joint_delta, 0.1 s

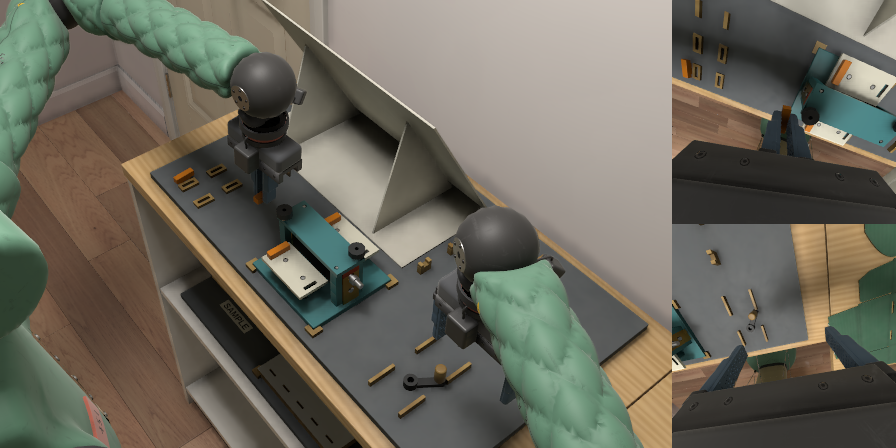R joints 113 60 -96 128 -72 94 -114, 573 -241 171, 0 0 -100, 4 -100 0, 109. L joints 102 54 -85 133 106 -100 92, 533 189 143, -3 8 -100, 19 -98 -8, 10. Torso joints 490. Camera 109 -620 1033, 39 56 -73, 82 -57 -1

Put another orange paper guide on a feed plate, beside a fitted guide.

R499501500501499499500500 L519432511482534490535490 T501
